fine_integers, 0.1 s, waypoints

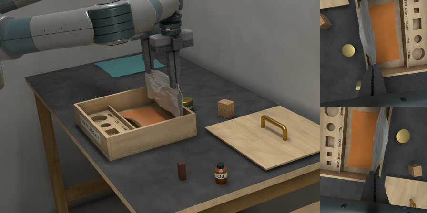R 608 -351 165, 0 0 -100, 100 0 0, 3. L 608 -160 165, 0 0 -100, -100 0 0, 2. Base. Camera -73 -1770 741, 37 85 -38, 90 -43 -9
60847,-35097,16515,-22153,-22233,51,254,60825,-16039,16456,22234,-22178,-2,250,0,0,0

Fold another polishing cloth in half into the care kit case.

60859,-35088,14280,-22304,-22108,12,0,60858,-16041,14342,22109,-22263,78,0,46,-3,-10
